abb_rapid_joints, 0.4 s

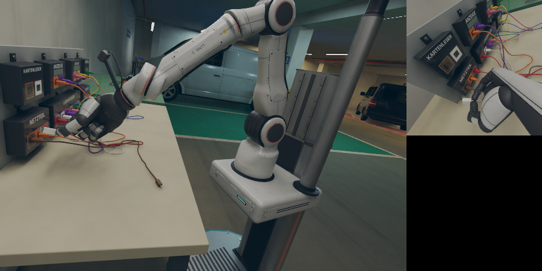R joints 6 8 123 105 -21 5, 697 -116 955, 77 24 -59, 3 -94 -34, 0, tips 24 53 155, 27 77 158, 9 63 89, -15 61 80, -31 59 72. Torso joints 448. Base. Camera 647 534 1210, -50 -80 -31, -86 47 18
MoveAbsJ [6.3,8.1,123.4,105.2,-20.9,5.1], vmax, fine, tool0;
g_MoveTo 0.0;
Set_thumb [23.6,53.4,155.3];
Set_index [26.7,76.6,157.7];
Set_middle [9.3,63.4,89.4];
Set_ring [-14.8,60.8,79.6];
Set_little [-31.0,59.3,72.4];
Set_torso [447.6];
Set_base [0.0,0.0,0.0];

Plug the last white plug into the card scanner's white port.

MoveAbsJ [17.9,5.1,125.9,91.1,5.4,16.6], vmax, fine, tool0;
Set_thumb [26.7,73.1,144.6];
Set_index [30.1,57.0,145.3];
Set_middle [9.3,63.5,89.4];
Set_ring [-14.3,60.7,79.5];
Set_little [-30.3,59.2,72.5];
Set_base [0.0,0.1,0.0];
